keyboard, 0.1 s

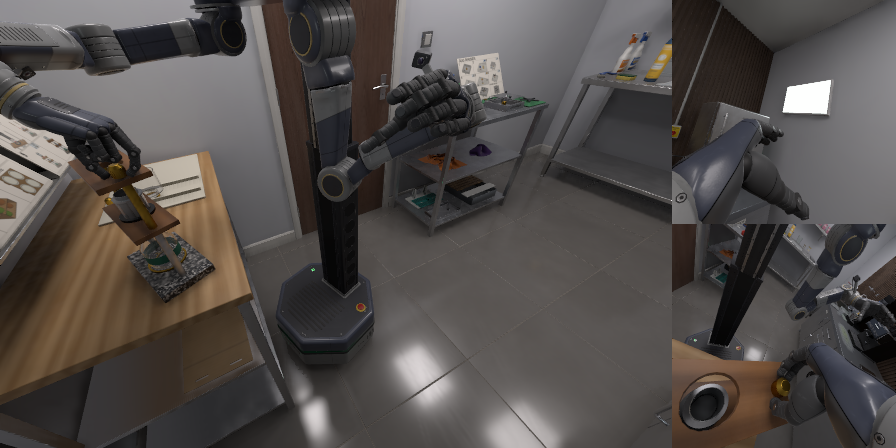R -432 206 453, 1 100 0, 96 -1 29, 32, tips 15 23 124, 23 70 125, 6 70 125, -10 40 66, -21 39 60. L 50 106 314, -85 26 -45, -18 67 72, 96, tips 15 12 123, 21 -106 124, 4 -106 125, -13 -107 122, -28 -104 102. Base. Camera 1385, -3 62 78, 100 5 0

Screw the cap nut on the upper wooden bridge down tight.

L> w1
